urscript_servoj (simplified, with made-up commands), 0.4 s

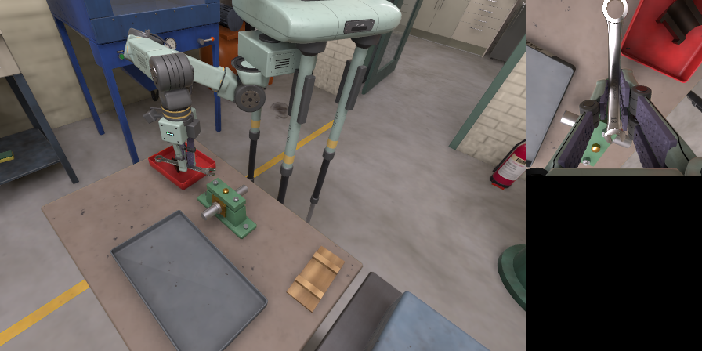R joints 25 112 -70 111 -62 100 138, 552 245 126, 0 0 -100, -71 -70 0, 13. Torso joints 613. Base. Camera 687 808 620, -42 -60 -69, -86 50 8
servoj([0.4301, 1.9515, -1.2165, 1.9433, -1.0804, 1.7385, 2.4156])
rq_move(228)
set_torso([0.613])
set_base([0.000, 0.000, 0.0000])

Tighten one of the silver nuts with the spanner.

servoj([0.3955, 1.8847, -1.1256, 1.9528, -1.0976, 1.8391, 1.7840])
rq_move(255)
set_torso([0.612])
set_base([0.000, 0.000, 0.0002])
